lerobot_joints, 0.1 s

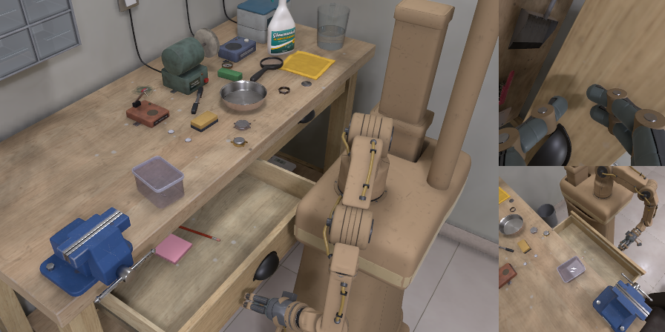R joints -17 97 67 -87 84 106, 342 -111 45, -6 -90 -43, 53 -40 75, 16, tips 0 -19 122, 10 10 123, -10 13 123. Torso joints 476. Camera 913 281 1007, -64 -44 -63, -57 82 -1
{"j1.pos": -17.2, "j2.pos": 96.8, "j3.pos": 67.4, "j4.pos": -87.0, "j5.pos": 83.9, "j6.pos": 106.1, "grip.pos": 15, "thumb_x.pos": 0.0, "thumb_y.pos": -18.7, "thumb_z.pos": 122.3, "index_x.pos": 9.7, "index_y.pos": 10.5, "index_z.pos": 123.2, "middle_x.pos": -9.7, "middle_y.pos": 12.8, "middle_z.pos": 123.5, "t1.pos": 476.5}

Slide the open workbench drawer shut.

{"j1.pos": -15.0, "j2.pos": 100.0, "j3.pos": 65.7, "j4.pos": -89.0, "j5.pos": 82.3, "j6.pos": 107.1, "grip.pos": 8, "thumb_x.pos": 0.0, "thumb_y.pos": -13.7, "thumb_z.pos": 122.3, "index_x.pos": 9.7, "index_y.pos": 8.3, "index_z.pos": 123.2, "middle_x.pos": -9.7, "middle_y.pos": 8.4, "middle_z.pos": 123.5, "t1.pos": 476.5}
